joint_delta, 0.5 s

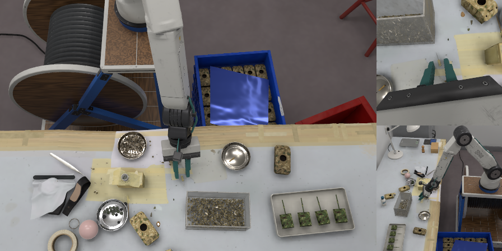R joints 74 35 124 -151 15 -23, 371 -613 32, 3 -58 -82, -99 -13 5, 24. Camera 363 -889 1136, 3 37 -93, 100 -3 2

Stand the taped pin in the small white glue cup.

R502524486478510521500
